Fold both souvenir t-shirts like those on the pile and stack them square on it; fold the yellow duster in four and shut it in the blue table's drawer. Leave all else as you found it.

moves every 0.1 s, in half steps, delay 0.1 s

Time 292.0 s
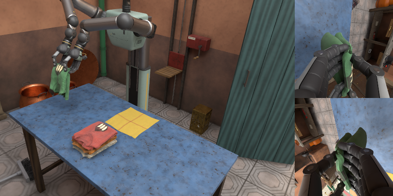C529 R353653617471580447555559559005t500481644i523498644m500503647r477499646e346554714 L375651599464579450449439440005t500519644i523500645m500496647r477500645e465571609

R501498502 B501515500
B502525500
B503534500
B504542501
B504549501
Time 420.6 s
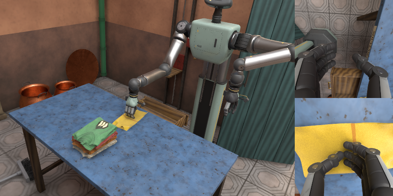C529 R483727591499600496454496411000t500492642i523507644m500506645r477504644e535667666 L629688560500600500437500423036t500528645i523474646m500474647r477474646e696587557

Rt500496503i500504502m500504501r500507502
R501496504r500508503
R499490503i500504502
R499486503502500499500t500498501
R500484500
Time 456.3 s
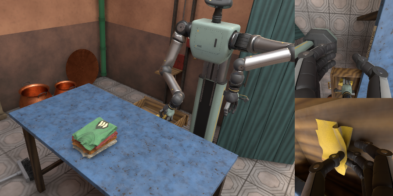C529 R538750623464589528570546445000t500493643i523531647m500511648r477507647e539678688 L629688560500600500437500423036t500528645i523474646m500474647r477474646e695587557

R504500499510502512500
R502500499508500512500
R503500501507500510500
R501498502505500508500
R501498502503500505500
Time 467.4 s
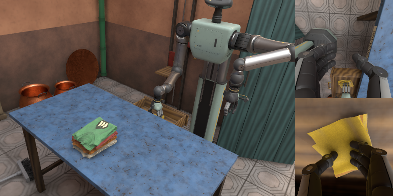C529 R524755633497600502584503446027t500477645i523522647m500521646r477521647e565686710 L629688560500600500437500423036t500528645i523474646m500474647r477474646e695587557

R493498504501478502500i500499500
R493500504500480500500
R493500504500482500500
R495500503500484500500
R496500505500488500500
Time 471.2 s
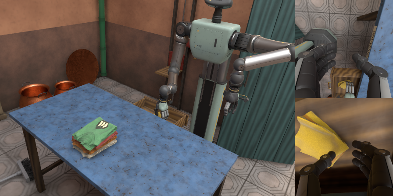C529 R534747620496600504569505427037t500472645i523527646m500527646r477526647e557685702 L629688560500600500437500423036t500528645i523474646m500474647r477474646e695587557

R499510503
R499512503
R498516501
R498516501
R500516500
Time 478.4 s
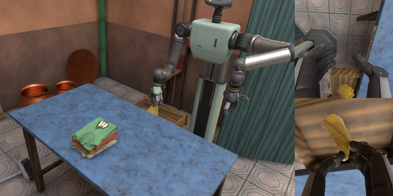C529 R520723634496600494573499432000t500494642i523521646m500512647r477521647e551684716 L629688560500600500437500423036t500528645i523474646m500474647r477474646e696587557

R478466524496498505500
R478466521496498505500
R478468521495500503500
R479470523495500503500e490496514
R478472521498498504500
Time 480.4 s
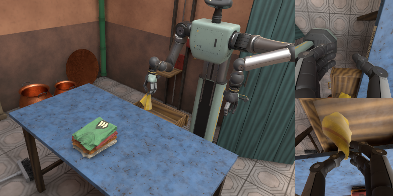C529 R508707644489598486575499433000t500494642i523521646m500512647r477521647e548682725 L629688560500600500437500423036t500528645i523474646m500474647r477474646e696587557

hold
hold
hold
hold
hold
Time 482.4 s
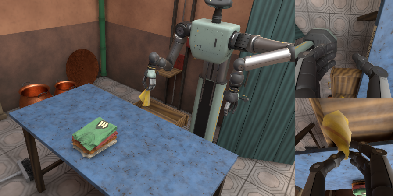C529 R504700648486597482575499434000t500494642i523521646m500512647r477521647e547681727 L629688560500600500437500423036t500528645i523474646m500474647r477474646e696587557

R483478521496498505500
R480480525493500504500
R480486525495500503500
R479492526496498505500e506498506
R472494530e507500503
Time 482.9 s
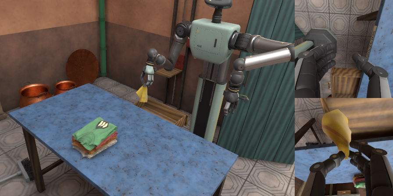C529 R499695654483596478576498435000t500494642i523521646m500512647r477521647e550682729 L629688560500600500437500423036t500528645i523474646m500474647r477474646e696587557

R467496534499498503500
R464498536
R461498540501498502500
R460496541
R460496538501498502500
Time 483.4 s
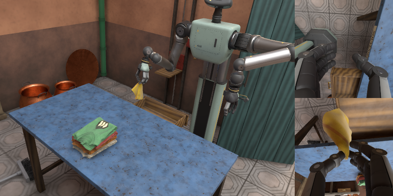C529 R490694663482595476577499437000t500494642i523521646m500512647r477521647e552682728 L629688560500600500437500423036t500528645i523474646m500474647r477474646e695587557

R464498536
R466500532501498502500
R468506528504500499500
R472512526508502497500e496502483
R475520524511502498500e498502482
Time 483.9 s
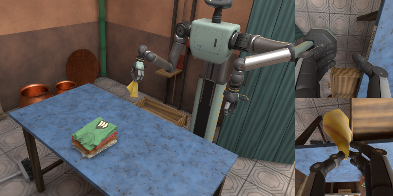C529 R480695671482596478578500438000t500494642i523521646m500512647r477521647e551683724 L629688560500600500437500423036t500528645i523474646m500474647r477474646e695587557

R477528520509500496500e495500492
R477536520509500496500
R480538518509502496500
R487538513509502496500
R491536508508500497500
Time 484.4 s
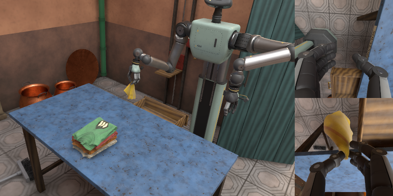C529 R474704676486598487578502437000t500494642i523521646m500512647r477521647e550683721 L629688560500600500437500423036t500528645i523474646m500474647r477474646e695587557

R495532503509500499500
R500530500511500498500
R500528500511500498500
R500528500509502499500
R502528499509502499500
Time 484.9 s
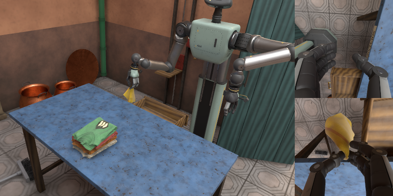C529 R473713677488599496578507438000t500494642i523521646m500512647r477521647e549683723 L629688560500600500437500423036t500528645i523474646m500474647r477474646e695587557

R503526498509500499500
R502524499507500500500
R502524499507500500500
R503522498507500500500
R503520498506500501500
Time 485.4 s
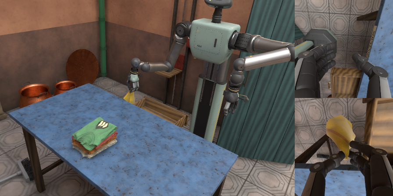C529 R474721676489599504578511438000t500494642i523521646m500512647r477521647e548682724 L629688560500600500437500423036t500528645i523474646m500474647r477474646e695587557

R504518499504500499500
R506516498504500499500
R502508499
hold
R501498502500500500500
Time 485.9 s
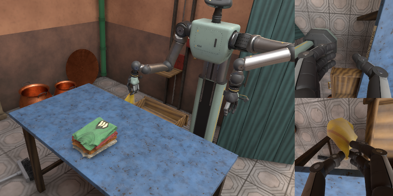C529 R475725676489599508577514438000t500494642i523521646m500512647r477521647e547682725 L629688560500600500437500423036t500528645i523474646m500474647r477474646e695587557

hold
hold
hold
hold
hold
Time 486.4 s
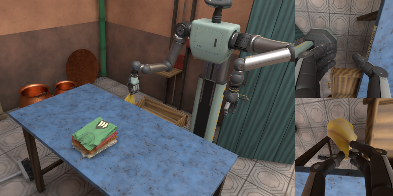C529 R475725676489599508578514438000t500494642i523521646m500512647r477521647e547682725 L629688560500600500437500423036t500528645i523474646m500474647r477474646e695587557

hold
hold
hold
hold
hold
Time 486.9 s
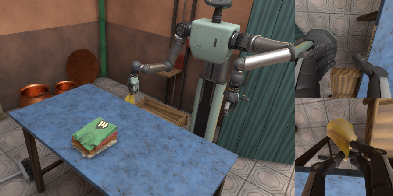C529 R475725676489599508578514438000t500494642i523521646m500512647r477521647e547682725 L629688560500600500437500423036t500528645i523474646m500474647r477474646e695587557

hold
hold
hold
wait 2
R502502499500502500500
R504504495501506502500
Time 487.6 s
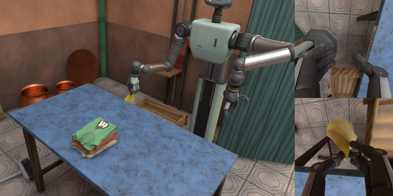C529 R475725676489599508577514438000t500494642i523521646m500512647r477521647e547682725 L629688560500600500437500423036t500528645i523474646m500474647r477474646e695587557

R507504493501508502500
R510506493501508502500
R511508491501510502500
R512506490502510503500
R512506490502510503500
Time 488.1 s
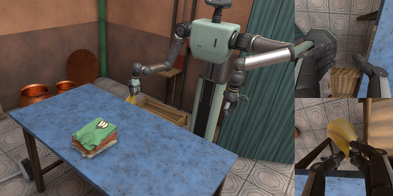C529 R477727673488599511572516432000t500494642i523521646m500512647r477521647e545681726 L629688560500600500437500423036t500528645i523474646m500474647r477474646e695587557

R514506488501512502500
R516506485501514502500e475492502
R516506485504512502500e473490503
R517504486504512502500e481494500
R519504485501510502500e484496498
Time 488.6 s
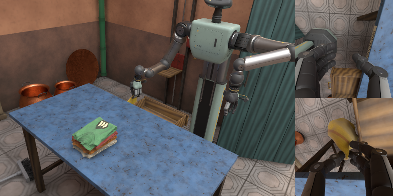C529 R481729669487598516563521425000t500494642i523521646m500512647r477521647e540679728 L629688560500600500437500423036t500528645i523474646m500474647r477474646e695587557

R522504483501510502500e483496497
R523502485503510501500
R522502483503510501500
R522502483501510502500
R525504484501508502500
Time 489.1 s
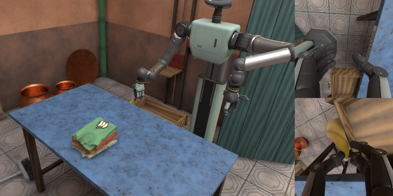C529 R487730664486597520555524420000t500494642i523521646m500512647r477521647e536678728 L629688560500600500437500423036t500528645i523474646m500474647r477474646e696587557

R524502482501506502500
R524502482503504501500
R524502482504504502500
R522502483
R521500484501500502500
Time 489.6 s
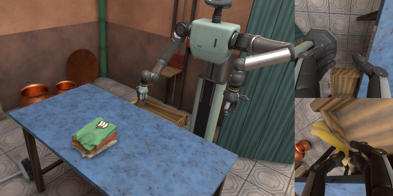C529 R493730659485596524551528418000t500494642i523521646m500512647r477521647e532677726 L629688560500600500437500423036t500528645i523474646m500474647r477474646e696587557

R522502486503500501500
R520502487503502501500
R517500489
R515500490
R510500493500500500500
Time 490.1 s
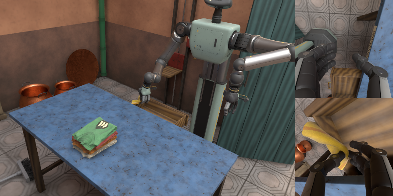C529 R498731655484595526550530419000t500494642i523521646m500512647r477521647e530676723 L629688560500600500437500423036t500528645i523474646m500474647r477474646e696587557

hold
hold
hold
hold
hold
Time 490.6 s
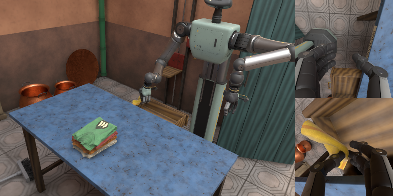C529 R499731654484595526550530419000t500494642i523521646m500512647r477521647e530676722 L629688560500600500437500423036t500528645i523474646m500474647r477474646e696587557

hold
hold
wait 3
R504502499501500502500
R508504495
R511506491
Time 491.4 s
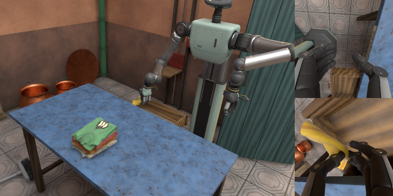C529 R499731654484595526550531419000t500494642i523521646m500512647r477521647e530676722 L629688560500600500437500423036t500528645i523474646m500474647r477474646e696587557

R512508490
R512510490500498500500
R514510488
R515510486
R515512486501500502500
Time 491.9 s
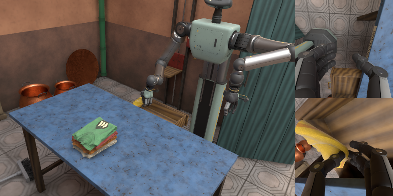C529 R503734650483595527550531419000t500494642i523521646m500512647r477521647e531677720 L629688560500600500437500423036t500528645i523474646m500474647r477474646e696587557

R516514485501498502500
R516514485
R517516486500498500500
R517516486500498500500
R517518486500498500500
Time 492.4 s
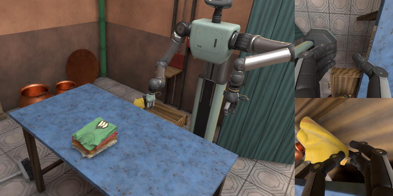C529 R507738646482595527551533421000t500494642i523521646m500512647r477521647e532678716 L629688560500600500437500423036t500528645i523474646m500474647r477474646e696587557

R517520486500496500500
R516520485
R516520485501498502500
R519518485501496502500
R519516485
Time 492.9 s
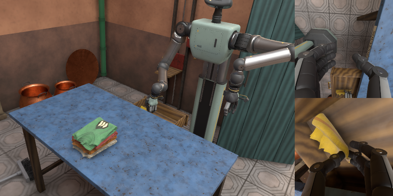C529 R512744641481594528553534422000t500494642i523521646m500512647r477521647e535679711 L629688560500600500437500423036t500528645i523474646m500474647r477474646e696587557

R519514485500498500500
R521512484500496500500
R522512483500496500500
R522512483500496500500
R522510483
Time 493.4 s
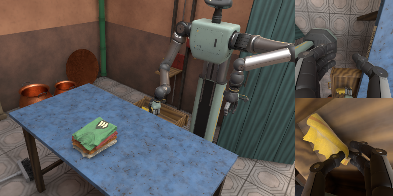C529 R517748636479594528556534424000t500494642i523521646m500512647r477521647e537680707 L629688560500600500437500423036t500528645i523474646m500474647r477474646e696587557

R522508483500498500500
R522506483501496502500
R522506486501496502500
R522504486
R522504486500498500500
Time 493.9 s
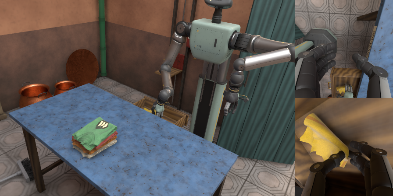C529 R524750631478593528557536426000t500494642i523521646m500512647r477521647e539681702 L629688560500600500437500423036t500528645i523474646m500474647r477474646e696587557

R521504489502496499500
R519502490
R518502488500498500500
R517502489
R516502492501498502500
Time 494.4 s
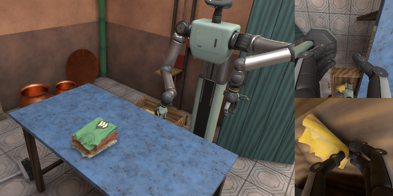C529 R529751627477593528559536428000t500494642i523521646m500512647r477521647e541681698 L629688560500600500437500423036t500528645i523474646m500474647r477474646e696587557

R514500493
R513500494500498500500
R511500495
hold
R502498499
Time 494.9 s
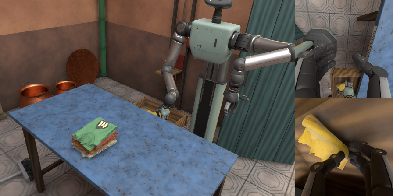C529 R533752625476593528560537429000t500494642i523521646m500512647r477521647e542681695 L629688560500600500437500423036t500528645i523474646m500474647r477474646e696587557

hold
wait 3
Rt500485503i500496500m500506499r500496500
Rt500478503i500499500m500511499r500499500
Rt500473502i500503500m500516499r500504500
Rt500483500i500508500m500513500r500508499
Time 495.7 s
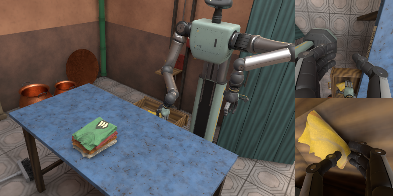C529 R533752625476593528560537429020t500481645i523520646m500518646r477519647e542681695 L629688560500600500437500423036t500528645i523474646m500474647r477474646e696587557

Rt500492500r500508500
Rt500498500i500505500r500505500
hold
hold
Rt500501500
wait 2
R501498502497498499500
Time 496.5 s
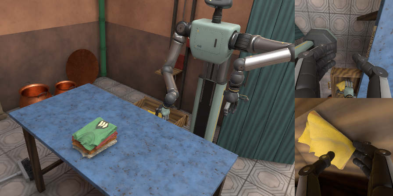C529 R533752625476593528560537429041t500470645i523528646m500528646r477528647e542681695 L629688560500600500437500423036t500528645i523474646m500474647r477474646e696587557

R501498502495498496500
R503500501495498496500
R504500499495498496500
R504498499494498494500
R506496498494498494500
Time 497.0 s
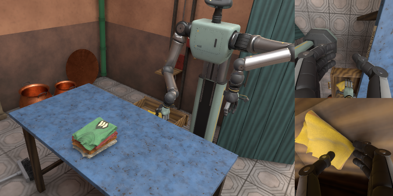C529 R533752624479595524562532429041t500470645i523528646m500528646r477528647e544681697 L629688560500600500437500423036t500528645i523474646m500474647r477474646e696587557

R508498497494498494500
R507498496493498493500
R509498496491496494500
R511498495491496494500
R514496493490496492500
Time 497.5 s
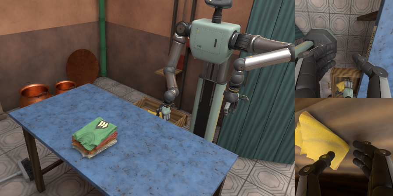C529 R536751623484597517566523429041t500470645i523528646m500528646r477528647e548683699 L629688560500600500437500423036t500528645i523474646m500474647r477474646e696587557

R518496491489494490500
R518494491488492489500
R514494493488492489500
R509492496491492489500
R503484501493488493500
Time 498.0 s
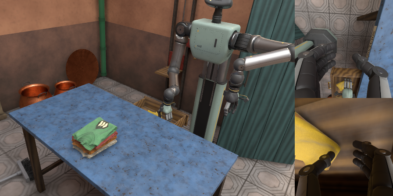C529 R540750620494600506572509431041t500470645i523528646m500528646r477528647e556685703 L629688560500600500437500423036t500528645i523474646m500474647r477474646e696587557

R502470506494484494500
R501458509497482495500e497498509
R499452510498482497500e490498507
R499460510498480497500e494500509
R498472511498480497500e502502511
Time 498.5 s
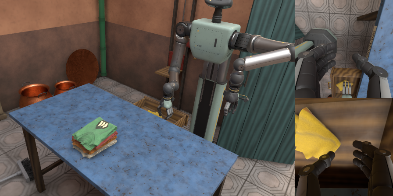C529 R541741621498600501582502442041t500470645i523528646m500528646r477528647e559685706 L629688560500600500437500423036t500528645i523474646m500474647r477474646e695587557

R495482511499476498500e505500508
R493492512500472500500e503500508
R491496515501470502500
R485496517501472502500
R482496519499472503500
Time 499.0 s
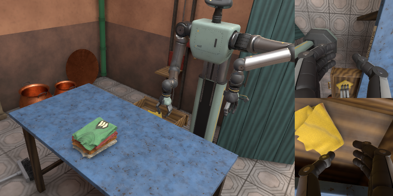C529 R539738624499600500594501465041t500470645i523528646m500528646r477528647e559685709 L629688560500600500437500423036t500528645i523474646m500474647r477474646e695587557

R482496519499472503500
R478498521501472502500
R477498523501474502500
R477498523501476502500
R475498524501476502500
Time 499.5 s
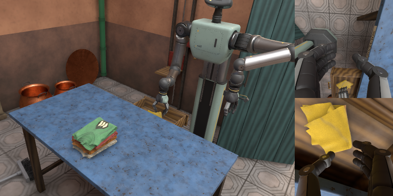C529 R533737629498600500599502490041t500470645i523528646m500528646r477528647e561685713 L629688560500600500437500423036t500528645i523474646m500474647r477474646e695587557

R475498524501478502500
R477498523501480502500
R475498521499480503500
R475498521499480503500
R479498519501484502500
